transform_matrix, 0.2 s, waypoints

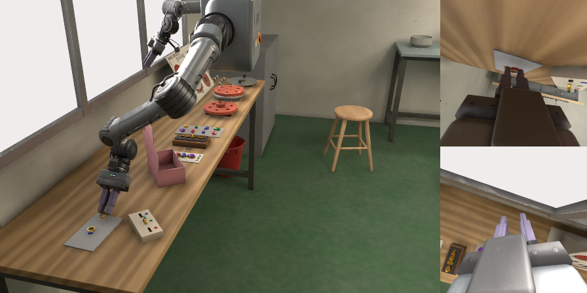R 458 -252 293, 55 10 -83, 38 -91 15, 28. L 314 617 38, 9 73 -68, -100 4 -8, 15. Base. Camera -248 1640 767, 17 -89 -42, -98 -18 -1
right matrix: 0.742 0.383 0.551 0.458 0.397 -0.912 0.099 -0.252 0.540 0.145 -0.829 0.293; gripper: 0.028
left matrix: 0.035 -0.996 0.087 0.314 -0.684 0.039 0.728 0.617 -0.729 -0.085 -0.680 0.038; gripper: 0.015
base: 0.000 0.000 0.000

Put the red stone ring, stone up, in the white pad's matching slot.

right matrix: 0.742 0.383 0.551 0.458 0.397 -0.912 0.099 -0.251 0.540 0.145 -0.829 0.292
left matrix: 0.327 -0.936 0.134 0.303 -0.707 -0.148 0.692 0.621 -0.627 -0.321 -0.710 0.061; gripper: 0.000
